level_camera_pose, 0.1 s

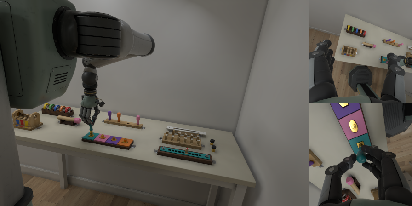R -307 411 880, 0 100 1, -45 1 -89, 19, tips 0 -17 145, 23 11 145, 0 19 147, -23 11 145. L -730 81 913, 24 77 60, 97 -25 -7, 126, tips 0 76 145, 23 -74 147, 0 -74 147, -23 -74 147. Base. Camera 520, 3 30 95, 100 -9 0
R423603470500600501455501411019t500500500i500500500m500500500r500500500 L317520478524577560597475493126t500500500i500500500m500500500r500500500 B500500500

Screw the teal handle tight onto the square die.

R423603470501600501418501443003t500506498m500488497
